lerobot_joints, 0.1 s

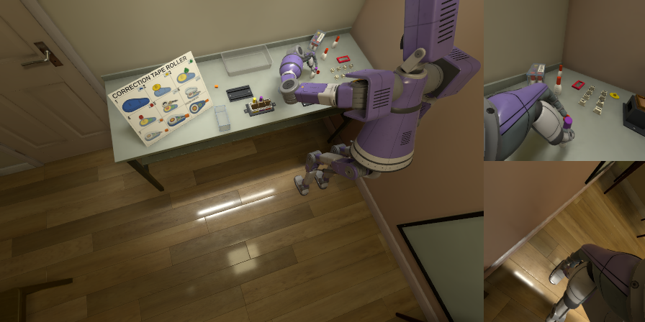R joints 11 20 -41 38 -131 23 -9, 76 -242 410, 48 19 -86, -87 -1 -49, 96, tips 15 -12 123, 21 106 124, 4 106 125, -13 107 122. L joints 72 39 -59 80 105 -55 -9, 505 60 878, -42 -50 -76, -76 65 0, 17, tips 15 -24 125, 15 -69 125, 6 -44 74, -10 -41 66. Torso joints 447. Base. Camera -333 856 1917, 34 -16 -93, -31 -95 5
{"right_j1.pos": 11.4, "right_j2.pos": 19.5, "right_j3.pos": -41.1, "right_j4.pos": 38.5, "right_j5.pos": -130.6, "right_j6.pos": 23.4, "right_j7.pos": -8.8, "right_grip.pos": 100, "right_thumb_x.pos": 15.1, "right_thumb_y.pos": -12.1, "right_thumb_z.pos": 123.1, "right_index_x.pos": 21.1, "right_index_y.pos": 105.7, "right_index_z.pos": 124.2, "right_middle_x.pos": 4.0, "right_middle_y.pos": 106.3, "right_middle_z.pos": 125.3, "right_ring_x.pos": -12.5, "right_ring_y.pos": 106.7, "right_ring_z.pos": 121.6, "left_j1.pos": 72.0, "left_j2.pos": 38.8, "left_j3.pos": -58.6, "left_j4.pos": 79.9, "left_j5.pos": 104.7, "left_j6.pos": -55.3, "left_j7.pos": -9.5, "left_grip.pos": 18, "left_thumb_x.pos": 15.1, "left_thumb_y.pos": -24.4, "left_thumb_z.pos": 124.7, "left_index_x.pos": 15.4, "left_index_y.pos": -68.9, "left_index_z.pos": 125.4, "left_middle_x.pos": 6.1, "left_middle_y.pos": -43.9, "left_middle_z.pos": 74.0, "left_ring_x.pos": -9.8, "left_ring_y.pos": -40.5, "left_ring_z.pos": 65.6, "t1.pos": 447.1, "forward.pos": 0.0, "left.pos": 0.0, "turn_left.pos": 0.0}

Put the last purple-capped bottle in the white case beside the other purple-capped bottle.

{"right_j1.pos": 11.5, "right_j2.pos": 19.5, "right_j3.pos": -41.1, "right_j4.pos": 38.4, "right_j5.pos": -130.6, "right_j6.pos": 23.4, "right_j7.pos": -8.8, "right_grip.pos": 100, "right_thumb_x.pos": 14.9, "right_thumb_y.pos": -12.0, "right_thumb_z.pos": 123.1, "right_index_x.pos": 21.1, "right_index_y.pos": 105.6, "right_index_z.pos": 124.2, "right_middle_x.pos": 3.9, "right_middle_y.pos": 106.3, "right_middle_z.pos": 125.3, "right_ring_x.pos": -12.6, "right_ring_y.pos": 106.7, "right_ring_z.pos": 121.6, "left_j1.pos": 71.0, "left_j2.pos": 39.9, "left_j3.pos": -58.8, "left_j4.pos": 82.3, "left_j5.pos": 103.3, "left_j6.pos": -52.8, "left_j7.pos": -6.8, "left_grip.pos": 18, "left_thumb_x.pos": 15.2, "left_thumb_y.pos": -24.3, "left_thumb_z.pos": 124.7, "left_index_x.pos": 15.2, "left_index_y.pos": -69.1, "left_index_z.pos": 125.4, "left_middle_x.pos": 6.0, "left_middle_y.pos": -43.8, "left_middle_z.pos": 74.1, "left_ring_x.pos": -9.8, "left_ring_y.pos": -40.6, "left_ring_z.pos": 65.1, "t1.pos": 447.1, "forward.pos": -0.2, "left.pos": 0.0, "turn_left.pos": 0.0}
